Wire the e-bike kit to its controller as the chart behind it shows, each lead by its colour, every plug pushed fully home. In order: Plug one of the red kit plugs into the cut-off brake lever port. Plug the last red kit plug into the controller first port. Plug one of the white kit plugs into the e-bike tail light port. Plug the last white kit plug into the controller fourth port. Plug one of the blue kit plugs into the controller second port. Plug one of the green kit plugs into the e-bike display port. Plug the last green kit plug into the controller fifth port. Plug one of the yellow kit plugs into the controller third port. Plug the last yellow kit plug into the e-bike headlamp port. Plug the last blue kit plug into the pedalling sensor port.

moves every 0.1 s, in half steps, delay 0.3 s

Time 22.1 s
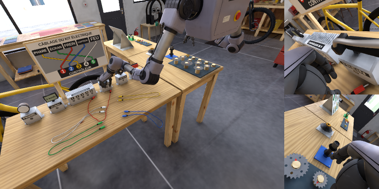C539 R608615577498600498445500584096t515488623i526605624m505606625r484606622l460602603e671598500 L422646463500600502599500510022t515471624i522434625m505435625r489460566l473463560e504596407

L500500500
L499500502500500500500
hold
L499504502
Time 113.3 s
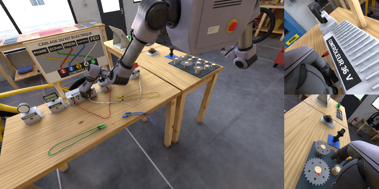C539 R610615529498600499466501594096t515488623i526605624m505606625r484606622l460602603e653598441 L384656446500600500579500561003t511464624i521445626m505445625r488457556l472460551e463592406

Lt505484494i499508497
Lt504484493m500506497
L499502515
L499498508t504491496i500503498m500501498r500501502l500500502
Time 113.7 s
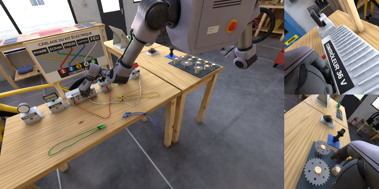C539 R609615529498600499466501594096t515488623i526605624m505606625r484606622l460602603e653598441 L383655448498600502580500561000t513458622i521450624m505450623r488457556l472460551e463592408

L501494503500502500500t503504500i501492500m500492501r500502506l500501504
L503488499t502513502i501486501m500486502l500501504
L505486493t501515502i501485501m500487502r500501506l501502506
L509488487498504499500t500511502i501487501r500501505l500501504
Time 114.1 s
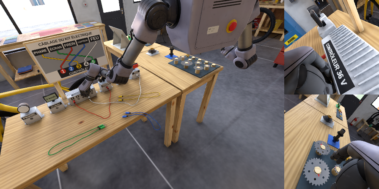C539 R609615529498600499466501594096t515488623i526605624m505606625r484606622l460602603e653598441 L383655448498600502580500561000t513457622i521450624m505449623r488457557l472460551e463592407

L517494483499508497500i501494501l500501504
L513498488i500499500
L504500495i500502500
hold
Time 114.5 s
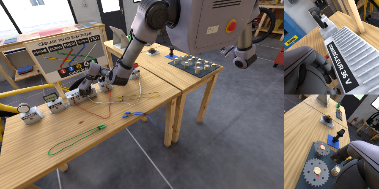C539 R609615530498600499466500594096t515488623i526605624m505606625r484606622l460602603e653598441 L384652447498600502581501559020t515470624i522434625m505435625r489460564l473462558e463593403

hold
hold
L500508500504500501500
L500516500507498505500
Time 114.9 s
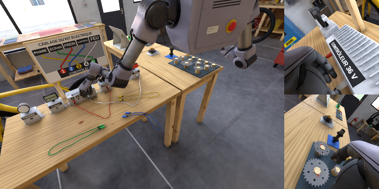C539 R609615530498600499466500594096t515488623i526605624m505606625r484606622l460602603e653598441 L386652445499600502582500557022t515472624i522434625m505435625r489460566l473463560e463593399

L503520499507498505500
L502518501507498505500
L500518500507498505500
L498516499507498505500
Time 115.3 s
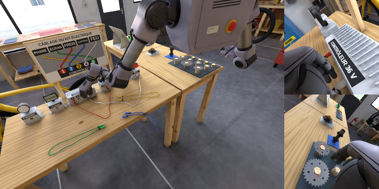C539 R609615530498600499466500594096t515488623i526605624m505606625r484606622l460602603e653598441 L386654445497600504582500558022t515472624i522434625m505435625r489460566l473463560e464593398

L500510500
L500504500
hold
hold
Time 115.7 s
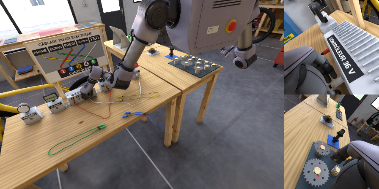C539 R609615530498600499466500594096t515488623i526605624m505606625r484606622l460602603e653598441 L386658446494599509581499559022t515472624i522434625m505435625r489460566l473463560e465594397

Lt500497500i500503500m500503500
Lt500495500i500504500m500505500
Li500504500
Lt500496500i500504500m500505500
Lt500496500i500504500m500505500
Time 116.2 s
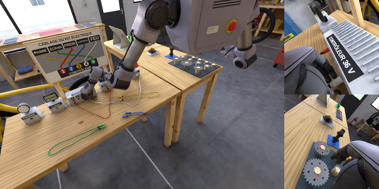C539 R609615530498600499466500594096t515488623i526605624m505606625r484606622l460602603e653598441 L386658446493599510581499559020t515470624i522436625m505436625r489460566l473463560e466594397

Lt500496500i500504500m500505500
Lt500496500i500505500m500503500
Lt500496499i500502500m500502499
Lt501488496i500505498m500505497r500500498l500500498
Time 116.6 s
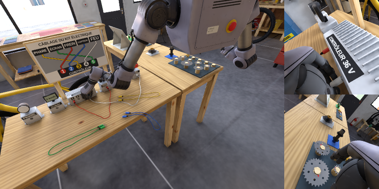C539 R609615530498600499466500594096t515488623i526605624m505606625r484606622l460602603e653598441 L386658446493599510581500559010t515466624i522440625m505442626r489460566l473463560e466594397

Lt502481492i499508496m500509495r500500497
Lt502481492i499509496l500500497
Lt502482493i499511496m500510496r500500497
Lt502485495i499509497m500508497r500500497l500500498
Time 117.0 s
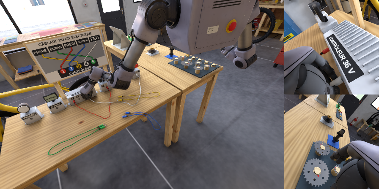C539 R609615530498600499466500594096t515488623i526605624m505606625r484606622l460602603e653598441 L386658446494599510581499559007t515464624i521441625m505443625r489460565l473462559e466594397

Lt502489497i499508498m500507498l500500498
Lt502488496r500500497l500500498
Ll500500498
Lm500506497r500499497l500499498
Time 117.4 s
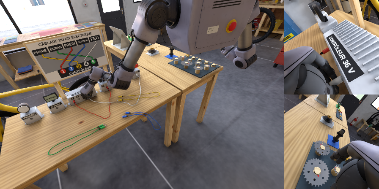C539 R609615530498600499466500594096t515488623i526605624m505606625r484606622l460602603e653598441 L386658446494599510581500559005t515463624i521442625m505444625r489460561l473462556e466594397

L499498502
Lr500499498l500499498
L499498502502500501500
hold
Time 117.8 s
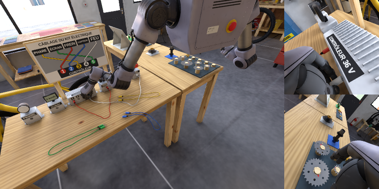C539 R609615530498600499466500594096t515488623i526605624m505606625r484606622l460602603e653598441 L386658446494599510581500559005t515463624i521442625m505444625r488460558l473462554e466594397

Lt501486495r500498499l500499499
L499498502498500499500
L496494505490500494500t502484494i499509496m500507496
L495492507485500490500m500508496l500499499
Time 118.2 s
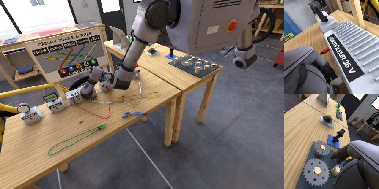C539 R609615530498600499466500594096t515488623i526605624m505606625r484606622l460602603e653598441 L386658446493599510581499559005t515463624i521442626m505444625r488459557l473461552e466594397

L497492507490500492500t502483494i499510496
L497494507t503482493m500509496
hold
hold
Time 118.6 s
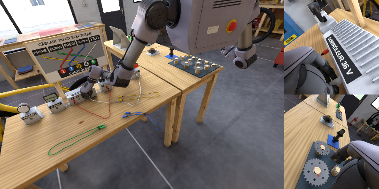C539 R609615530498600499466500594096t515488623i526605624m505606625r484606622l460602603e653598441 L386657446498600503581500559005t515463624i521442625m505444625r488457556l472460551e465594401

L496496511t503479491i499512495m500510495
L494494515t504475489i499514494m500512494
L493492519504502501500i499515494m500513494
L489492522
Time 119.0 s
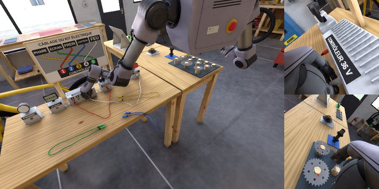C539 R609615529498600499466500594096t515488623i526605624m505606625r484606622l460602603e653598441 L386657446499600502580500559005t515462624i521442625m505444625r488457556l472460551e464593403

L485490527503502503500
L485488533505502504500
L486488531
hold
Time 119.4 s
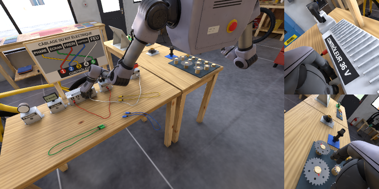C539 R610615529498600499466501594096t515488623i526605624m505606625r484606622l460602603e653598441 L385657446499600502581500559004t514462623i521442625m505444625r488457556l472460551e464593404

hold
L492490514504502501500
L497492503502500501500
L501494498500500500500t504475489i499514495m500513493
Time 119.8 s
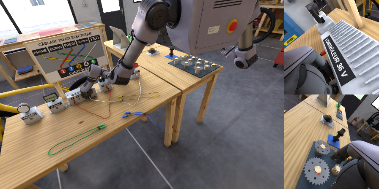C539 R610615529498600499466501594096t515488623i526605624m505606625r484606622l460602603e653598441 L385657447499600502581500559004t514462623i521441625m505443626r488457556l472460551e464593406

L502498494498500499500
L502498494
hold
hold
